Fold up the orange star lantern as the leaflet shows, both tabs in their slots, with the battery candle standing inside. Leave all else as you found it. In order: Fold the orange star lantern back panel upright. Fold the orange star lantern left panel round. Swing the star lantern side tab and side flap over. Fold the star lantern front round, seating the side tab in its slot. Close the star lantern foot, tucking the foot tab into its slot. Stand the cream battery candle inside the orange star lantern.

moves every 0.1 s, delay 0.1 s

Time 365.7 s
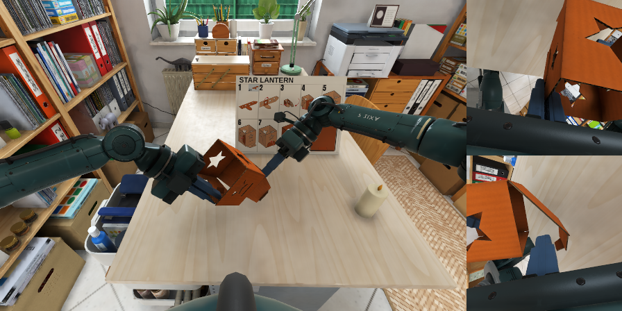C541 R521601347435569469537565566000e596548302 L493595323571571497565436541003e389563286

R509514489532480509500e527504481 L512500506481486509500
R508514488534479510500 L512500506480485509500
R508515487534478509500 L512499505480485510500e522491520
R507514488534478509500 L512499505480486510500e522488519
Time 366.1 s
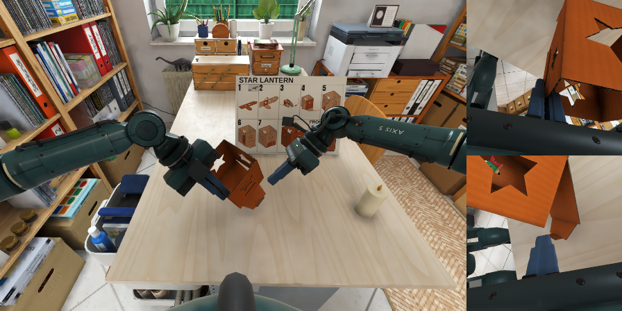C541 R525606343433572482507531595000e606551294 L498595325563577489562460567003e397561295

R504516488534478507500 L512500505481486509500e523492517
R502518489534478505500 L510504505482487508500
R499520491535478502500 L505512505486490507500
R496522493536478500500 L499521506491493504500
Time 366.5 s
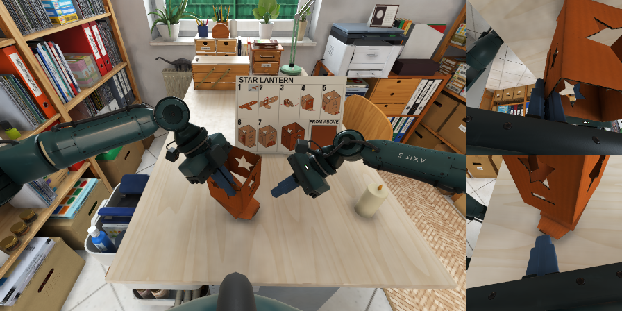C541 R527612338429570495474479594000e614556285 L503596327555581478550490586003e407557302

R494523494536478499500 L493529506495496501500
R494523494536479499500 L489532506498499499500
R495522493534480499500 L488530505499500498500
R495519493531481499500 L490524504499500497500
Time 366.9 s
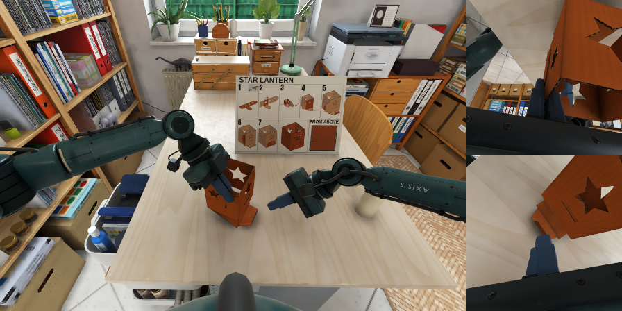C541 R525622335428569510448437558000e617562280 L501607330554580473544500590003e409562301

R496514495524486499500 L493517503499500497500
R498510497516491499500 L495511502
R499505499508496500500
R499501500503499500500 L499501500500500500500
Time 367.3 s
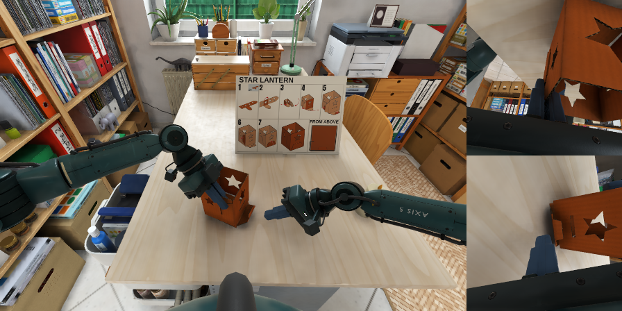C541 R524629333426565519438424519000e618567276 L497615331557578472544500590003e407567299

R500500500 L500500500
hold
hold
hold
R493501506
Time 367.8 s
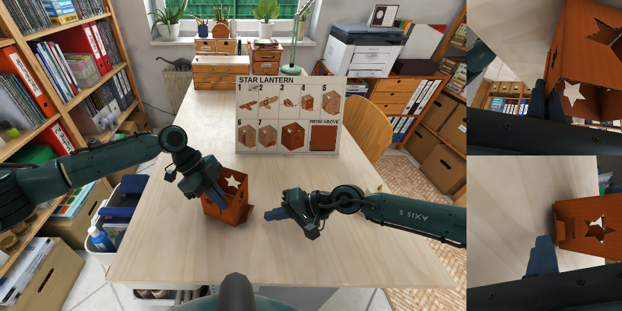C541 R524629333426564520438423517000e618568276 L497615331557578472544500590003e407567299

R485502511 L500499501499500499500
R483505510 L499498501
R486509506 L499498500499500499500
R489510503
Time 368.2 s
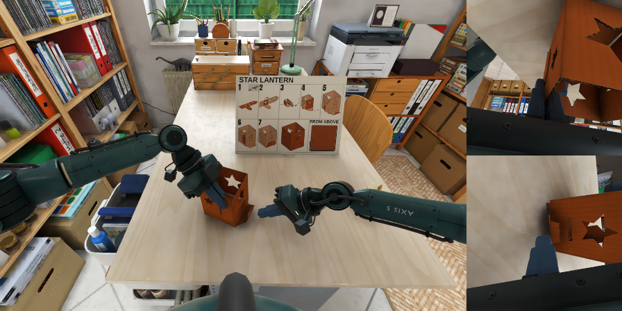C541 R519630336426564520438423517000e614569280 L497615331557577472544501590003e407567299

R490508502
R493504503
R493500502
R493499502
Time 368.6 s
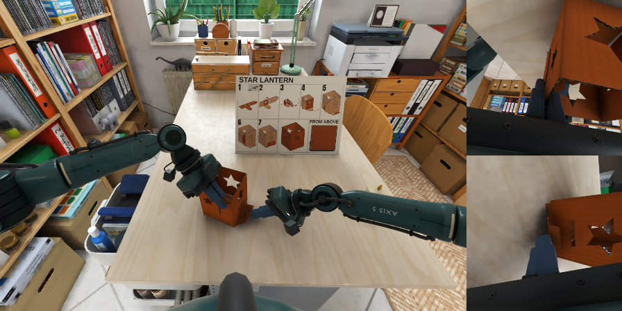C541 R515633337426564520438423517000e610572283 L496614331557577471543501590003e407567299

R493499502
R492500502
R492501502
R495503501
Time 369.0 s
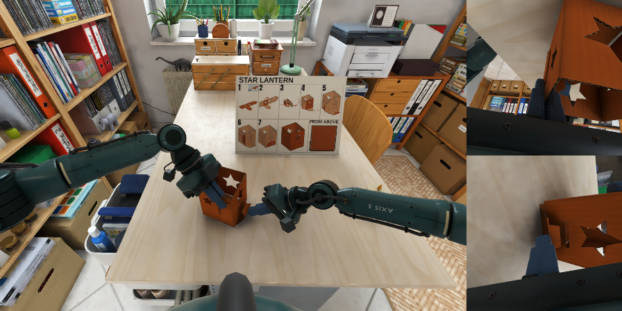C541 R512631339426564521438423516000e609571285 L496614332557577472543501590003e407567299

hold
hold
hold
L501499500500501498500
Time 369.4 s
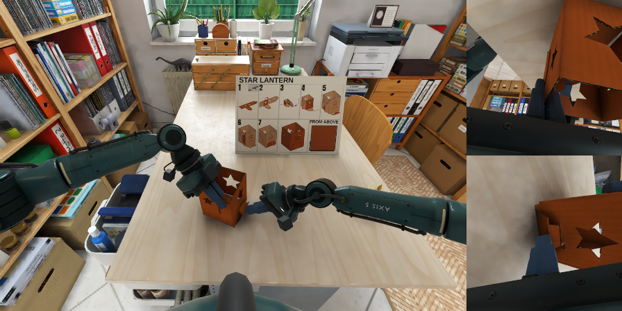C541 R511631339426563521439423516000e608571285 L496614332557577472543501590003e407567299

L501499500499501497500
R499506499 L501499500
R498506500
R497506500
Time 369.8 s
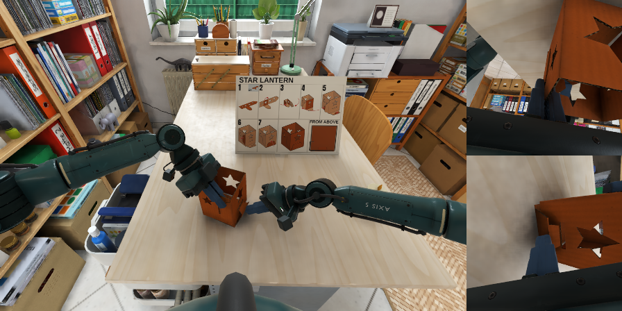C541 R511631340426563521439423516000e608571285 L496614332558576471543501590003e407567299

R497506500
R497506500 L502501499501501499500
R497505501e495499505 L503502499501501500500
R496505501e495499505 L504502499501501502500
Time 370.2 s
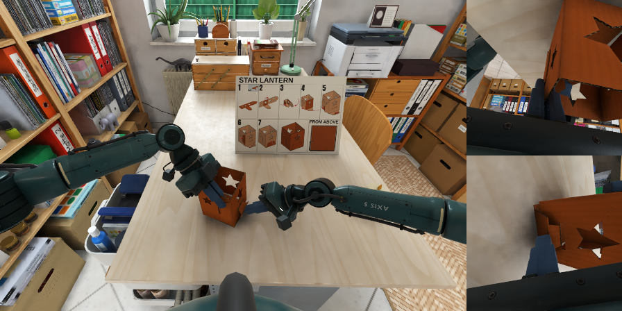C541 R511631340426563521439423516000e608571286 L496614332558576472543501590003e406567299

R496505501e495501504 L505503499502501502500
R497506500e496501503 L504502499502501501500
L503502499501501501500
R498507499 L503502499501501501500
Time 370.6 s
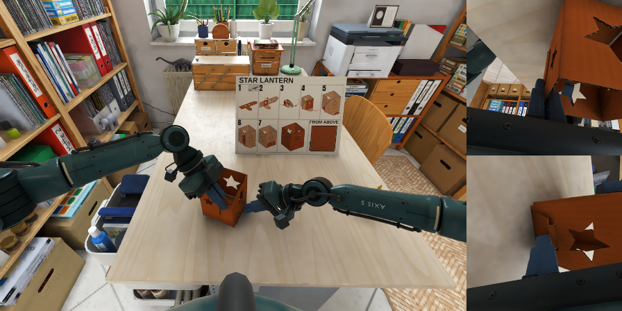C541 R509631341425563521439423516000e607571287 L497615331555579473543501590003e408567300

R498506500 L503503499
R497506500 L503503499501501500500
R496506501
R496506501 L503504499500501500500
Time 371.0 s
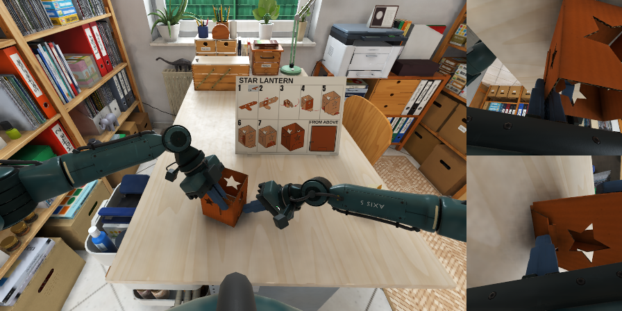C541 R509631341426564521439423516000e607571287 L497615331553581474543501590003e408566300

hold
hold
hold
R496506500
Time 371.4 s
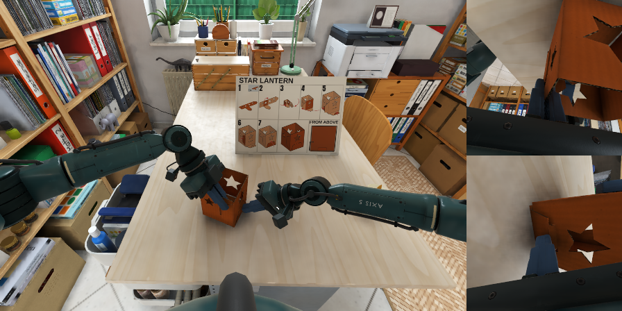C541 R509631341426564521438423516000e606571288 L498615331553581474543501590003e408566300

hold
R495505501
R495505501
R495505501
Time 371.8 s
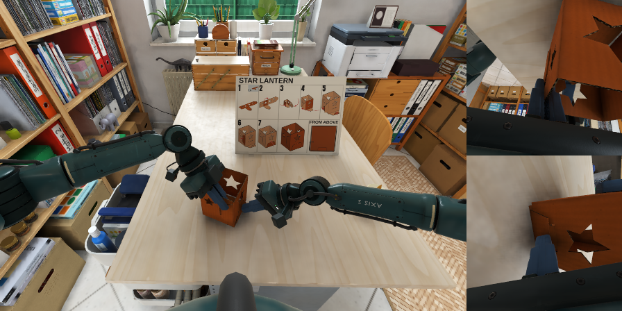C541 R508631341426564521438423516000e606571288 L498615331553581474543501590003e408566300

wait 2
R498505499
R499505499 L503504499501502500500
R500505498 L503504499501502501500
R501505498 L503505499
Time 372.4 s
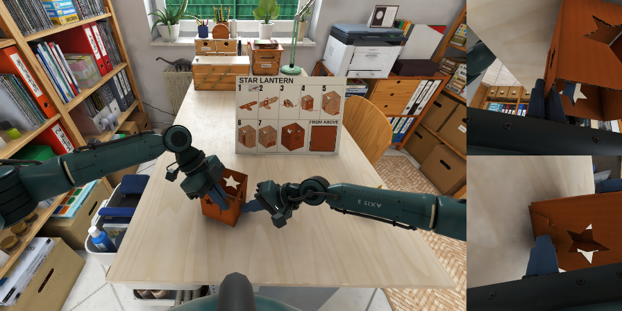C541 R508631341426564521438423516000e606571288 L498615331553581474543501590004e408566300

hold
hold
hold
L503504499501501500500
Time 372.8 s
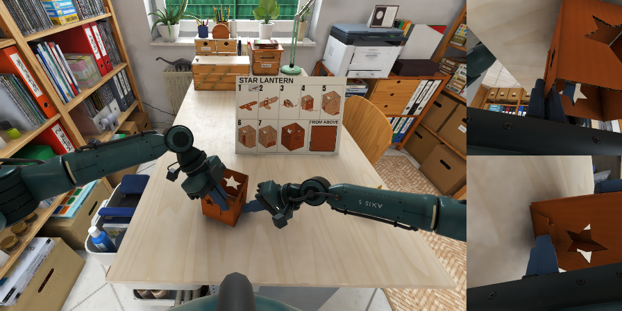C541 R509631341426564521439423516000e606571288 L498616331552582474543501590003e409566301

L503505498501501501500
L504505498501501501500
L503506498501501501500
R498504499 L503506499
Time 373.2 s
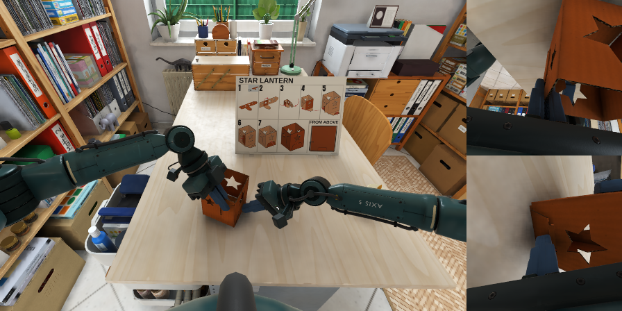C541 R509631341426564521438423516000e606571288 L498616331550583475543501590003e409565301

hold
hold
R498504499
hold
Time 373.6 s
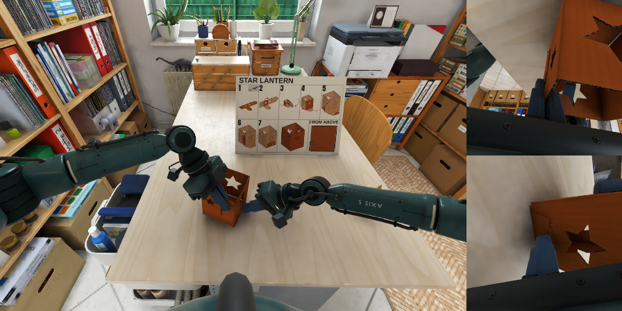C541 R508631341426564521438423516000e606571288 L499616331550583476543501590003e409565301

hold
R497504499
R495503500
R494503501
R493502501499499500500
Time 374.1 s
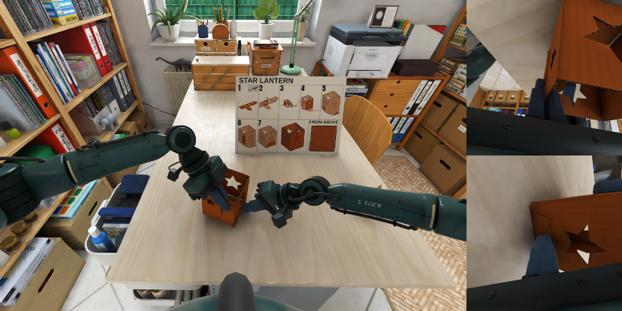C541 R508631341426564521438423517000e606571288 L499616331550583476543501590003e409565301

hold
hold
hold
R499499498 L500503500499501498500
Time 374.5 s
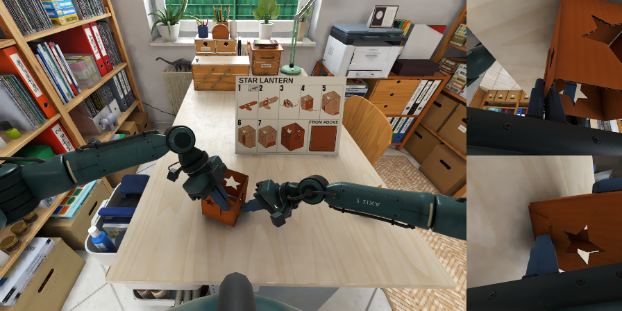C541 R508631342426564521438423517000e605571288 L498616331550583476543501591004e409565301

R504495496500499500540 L498502500499500497512
R514487493500499499540 L498501500
R526480493500498497540 L499499500500500499500
R538474496501496493540
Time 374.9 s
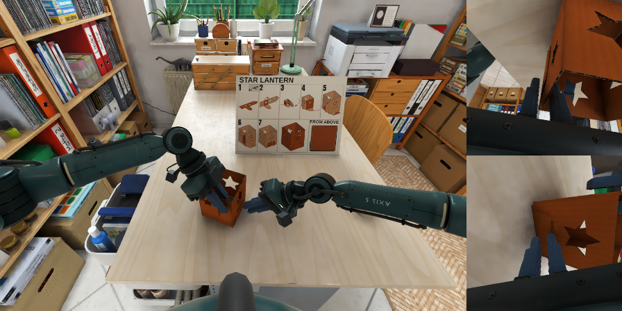C541 R512627339427565520437424516015e608569287 L498616330552582475542501591016e408566300

R547469499501494489540
R555465502502492485540 L497496501
R560464504502491482540 L494491503
R562464506502490481538 L490484505e493489500
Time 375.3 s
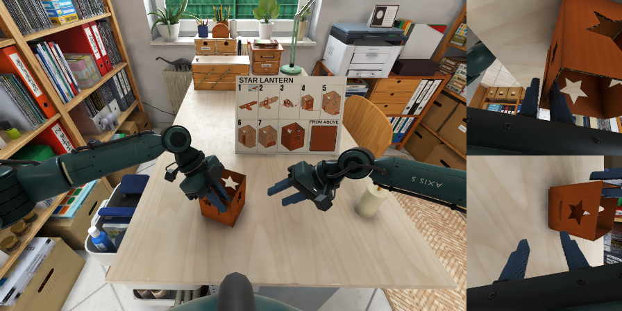C541 R533614339438577516423437508051e618558280 L497615331552581475542501591016e408566300

R563467506502489481500 L485478507500500500540e491486500
R567476505501488480500 L478474507500500500540e487486497
R571485505499487480500 L472474506499500500540e483487493
R574493506498487479500 L463475503499500500540
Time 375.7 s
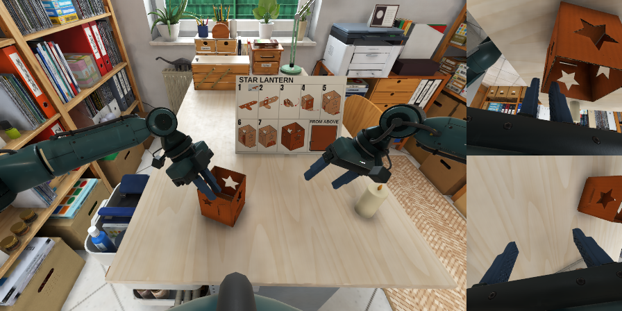C541 R561601341460591510408461492085e624547274 L489605334553581475542500591016e403560299

R575499506498486479500e502488498 L457477501500500500540
R573502506498486479500 L454478500500500500540
R567504506498487481500 L456480500500501500534
R551510504498490485500 L466485500
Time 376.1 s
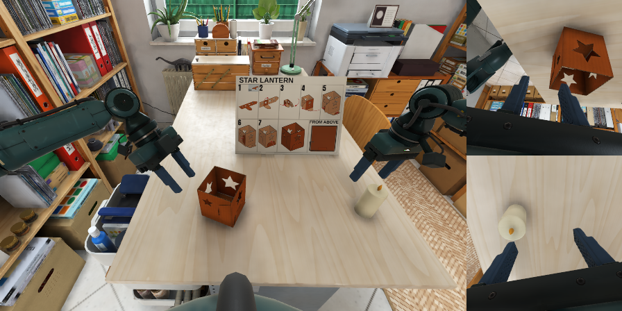C541 R592600344488599502404489474085e625543273 L471595334553581475542500591050e393555293

R534516503498494490500 L478490500
R517517501499497495500 L490496500
R505514501500499498500 L497499500
R500507500
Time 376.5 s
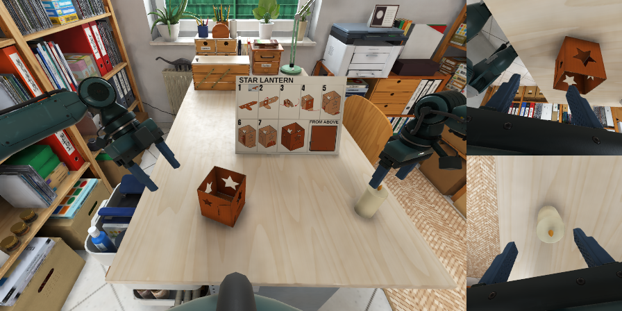C541 R604606345499600500406499466085e625544273 L462591334553581475543500590070e388553288

hold
hold
hold
R497506499500500500483
R494513497
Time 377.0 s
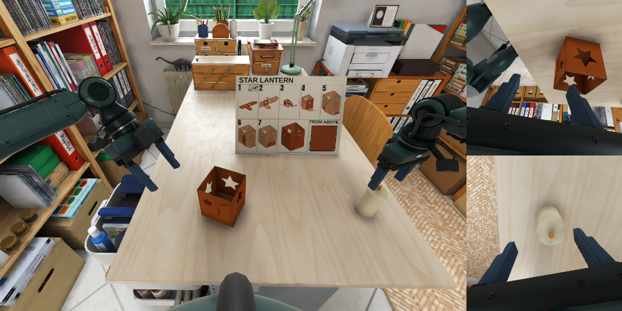C541 R604607345500600500406500466085e625544274 L462591334552581475543500590070e388553288

R493521497
R496525498
R498523499
R499517500
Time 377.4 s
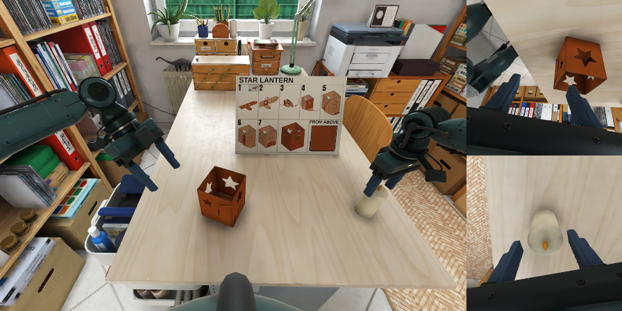C541 R602615344500600500406500466068e624547274 L462591334552581475543500590070e388553288

R500509500
hold
hold
R500500500500500500460
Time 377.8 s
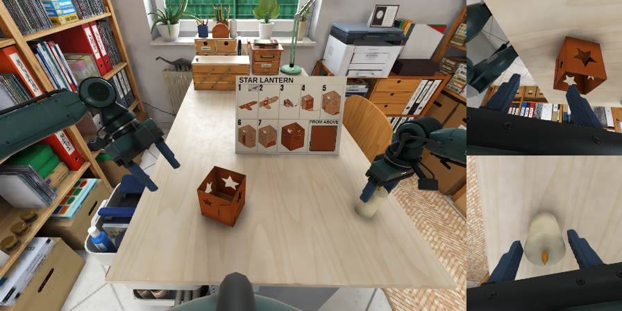C541 R601620344500600500406500467068e624548275 L462591334552581475543500590070e388553288

R500500500500500500460
R500500500500500500460
R500500500500500500460
R500500500500500500460
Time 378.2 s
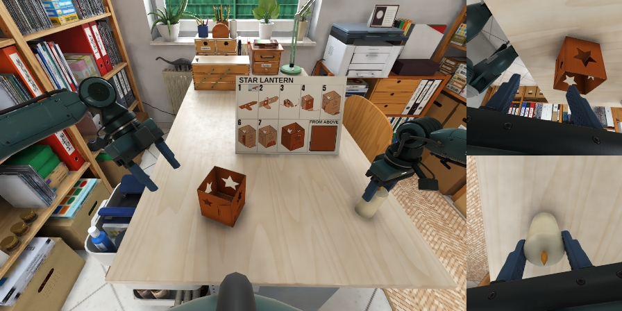C541 R601620344500600500406500467051e624548274 L462591334552581475543500590070e388553288

R500500500500500500490
R500500500500500500490
R500500500500500500490
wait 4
R499495500
R497490500
R492482501
R485475501
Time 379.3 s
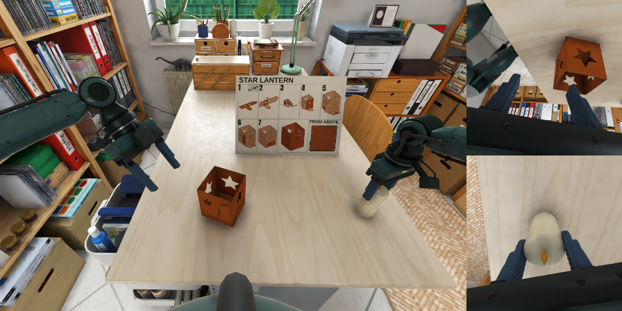C541 R601618344500600500406500466051e624548274 L462591334552581475543500590070e388553288

R474468501
R464465501e494486511
R454465502
R447466502
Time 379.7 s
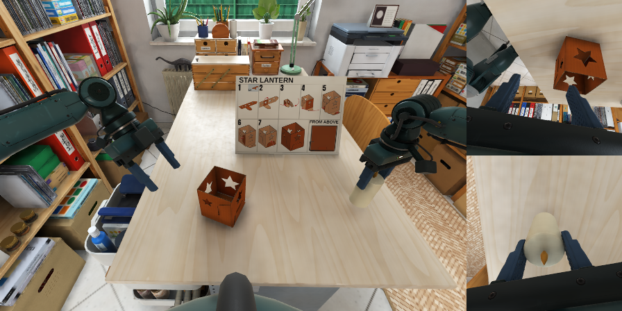C541 R590605344500600500406500467051e623543277 L462591334552581475543500590070e388553288

R442468501
R440471501
R439476502
R437481502
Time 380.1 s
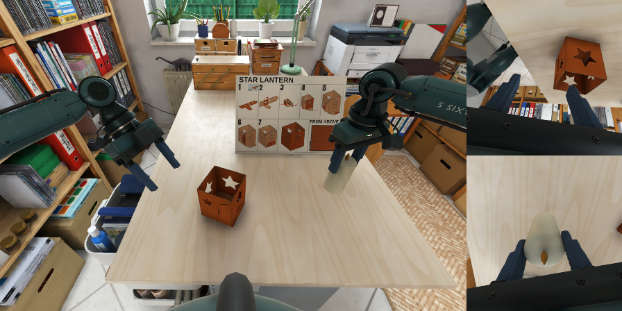C541 R566592345500600500406500467051e614539287 L462591334552581475543500590070e388553288

R435486502e463490529
R434489502e458489528
R434491502
R434494502
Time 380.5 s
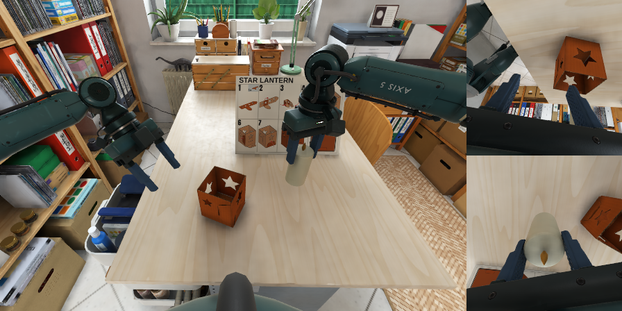C541 R539585346500600499406500467051e598535300 L462591334552581475543500590070e388553288

R434496502
R435499501 L500500500
R442502501
R451503501
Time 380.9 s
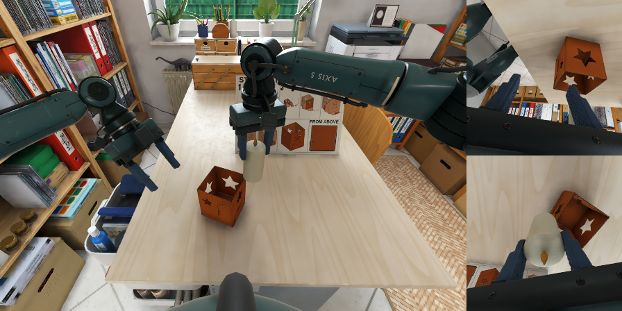C541 R510583346501600499406500467051e575533309 L462591334552581475543500590070e388553288

R466503501
R478502501
R490501501
R497500500
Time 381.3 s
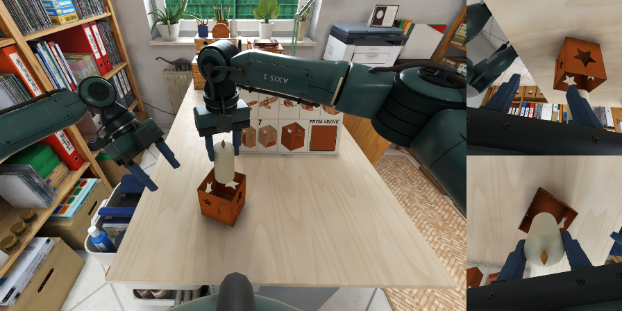C541 R495584346501600499406500466051e560534311 L462591334552581475543500590070e388553288

R500500500
hold
R500501500
R500507500
R501516500
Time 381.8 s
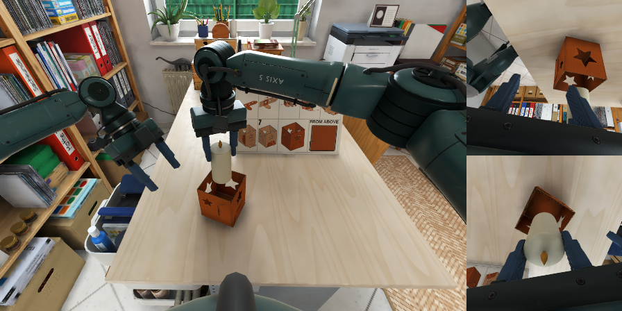C541 R493585347500600500406500466051e559534311 L462591334552581475543500590070e388553288

R501528500
R501536500
R500540500
R500540500
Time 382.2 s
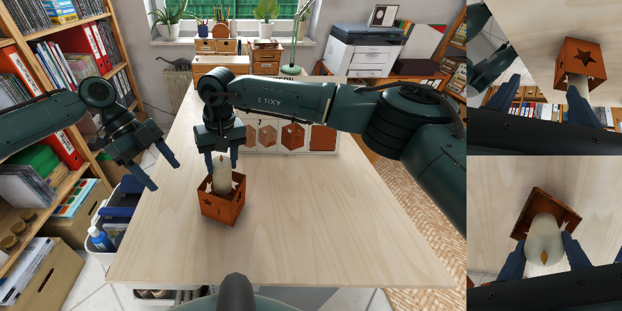C541 R493598347500600499406500467051e559539312 L462591334552581475543500590070e388553288

R499539500
R500537500
R500529500
R500521499
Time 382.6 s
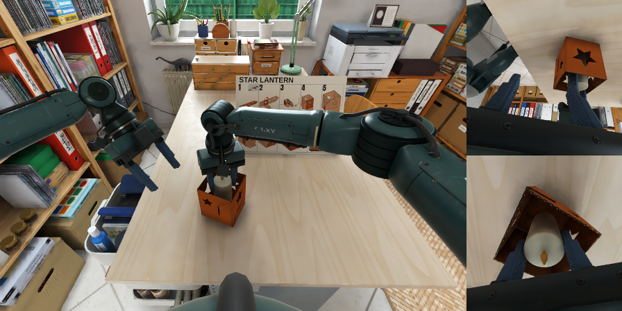C541 R493615347500600499406500467051e558548311 L462591334552581475543500590070e388553288

R500513499
R500507500
hold
R500501500
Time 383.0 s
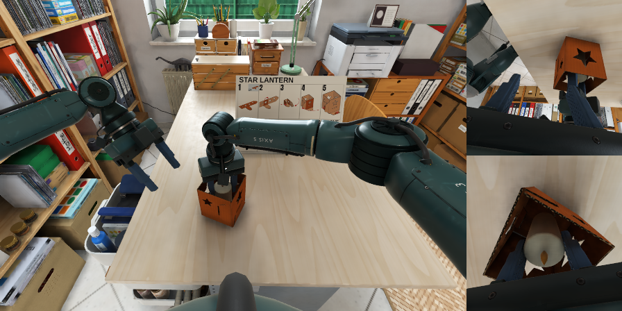C541 R493620347500600500406500467051e558552311 L462591334552581475543500590070e388553288

hold
hold
R500501500500500500513
hold
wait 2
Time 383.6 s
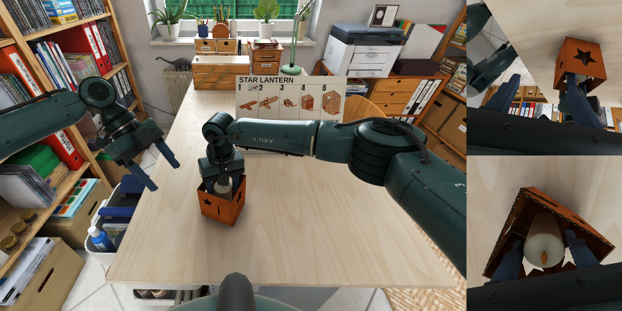C541 R493620347500600500406500467064e558552311 L462591334552581475543500590070e388553288

R500497500
R500492500
R500483500
R500474500
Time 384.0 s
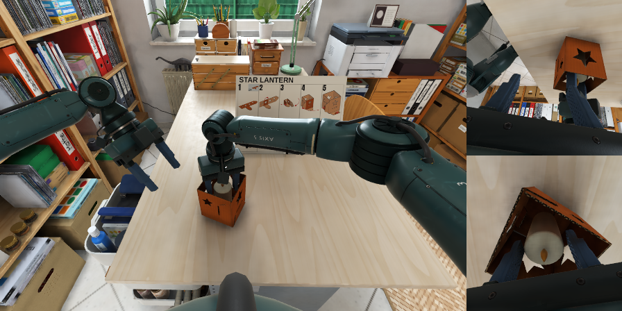C541 R493617347500600500406500467064e558551311 L462591334552581475543500590070e388553288

R502467501
R506464500
R514464500
R524466500
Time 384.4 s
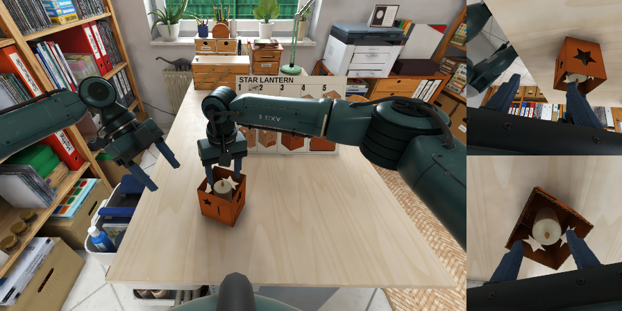C541 R494605347500600500406500466064e560544312 L462591334552581475543500590070e388553288

R531470501500500500500
R535473500
R532478500
R523485500
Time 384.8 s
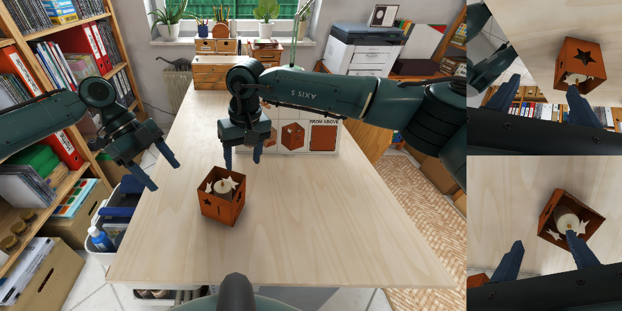C541 R509590347500600500406500467064e572537310 L462591334552581475543500590070e388553288

R512492500
R505497500
hold
hold
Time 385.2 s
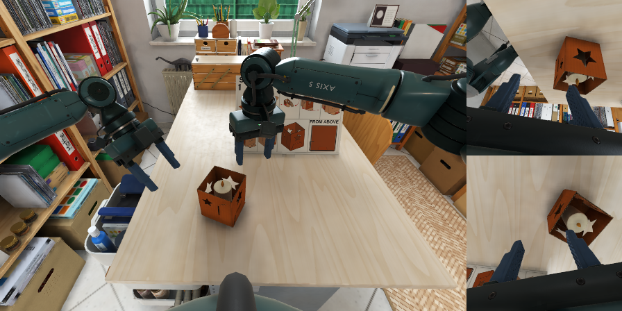C541 R513587347500600500406500466064e578535309 L462591334552581475543500590070e388553288

hold
hold
hold
hold
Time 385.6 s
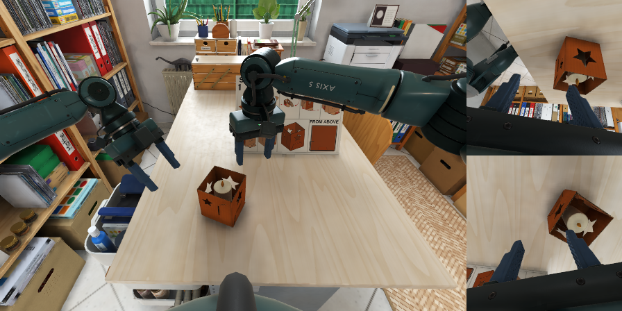C541 R513587347500600500406500466064e578535309 L462591334552581475543500590070e388553288

hold
hold
hold
hold
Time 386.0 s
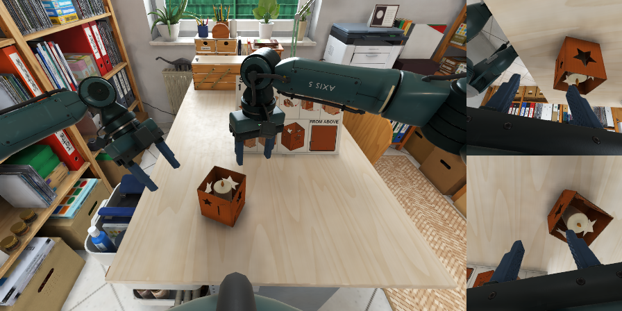C541 R513587347500600500406500467064e578535309 L462591334552581475543500590070e388553288

done
